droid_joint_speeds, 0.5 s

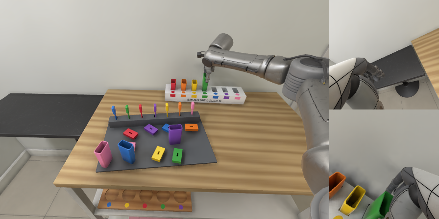R joints 73 64 -74 71 65 -58 55, 814 -492 933, -1 1 -100, 92 -39 -1, 30, tips 13 18 134, 16 79 135, 7 48 68, -11 47 60. L joints 61 89 -31 129 82 -85 57, 561 353 1128, 0 0 -100, -100 0 0, 104, tips 9 10 133, 25 -112 135, 7 -113 135, -11 -113 131. Torso joints 640. Base. Head -18 39. Camera 137 -27 1349, 73 -24 -63, -31 -95 0

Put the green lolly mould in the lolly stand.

[-0.03, -0.01, 0.00, -0.01, -0.02, 0.03, 0.01, 0.86, -0.002, 0.000, 0.000, 0.000, 0.000, 0.000, 0.000, 0.000, 0.000, 0.000, 0.000, 0.000, 0.00, 0.00, 0.00, 0.00, 0.00, 0.00, 0.00, 0.00, 0.000, 0.000, 0.000, 0.000, 0.000, 0.000, 0.000, 0.000, 0.000, 0.000, 0.000, 0.000, 0.000, 0.000, 0.000, 0.000, 0.00, 0.00]
